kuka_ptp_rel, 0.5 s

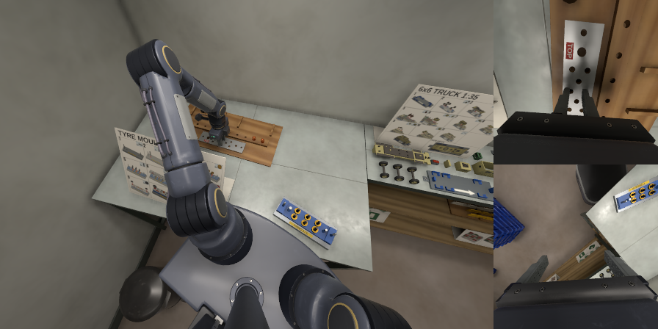R joints -16 -3 -39 97 -21 77 -4, 331 -430 1158, 1 0 -100, 29 96 0, 110. L joints 43 46 7 96 -42 32 -79, 406 448 810, 0 0 -100, 96 26 0, 23. Torso joints 582. Base. Head 35 61. Camera 25 37 1577, 39 27 -88, 57 -82 0

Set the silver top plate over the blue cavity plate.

R: PTP_REL {A1 0.00, A2 0.03, A3 0.00, A4 -0.05, A5 0.02, A6 0.03, A7 -0.01}
L: PTP_REL {A1 0.24, A2 -0.92, A3 -0.67, A4 2.20, A5 -0.56, A6 -1.48, A7 0.46}
L: GRIP(23.7)
